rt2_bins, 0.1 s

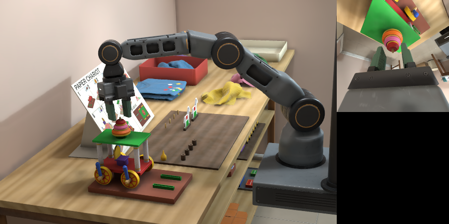R 570 243 232, -11 10 -99, -67 -74 0, 39. Base. Camera -94 1675 815, 31 -88 -35, -95 -32 -5

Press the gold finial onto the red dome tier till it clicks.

0 128 123 134 127 122 126 157 128 128 128
